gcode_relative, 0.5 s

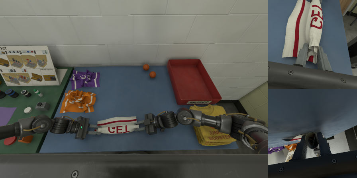R 327 -19 818, -2 83 -56, -100 -2 0, 26. L 306 213 818, 2 -83 -56, -100 -3 0, 23. Base. Head 0 54. Camera 123 0 1509, 58 0 -81, 0 -100 0

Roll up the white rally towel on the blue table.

T1 G91 G1 X0.0 Y-0.5 Z0.0 A0.0 B0.0 C0.0 S9.5
T2 G91 G1 X-0.1 Y-0.1 Z-0.3 A0.0 B0.0 C0.0 S8.8
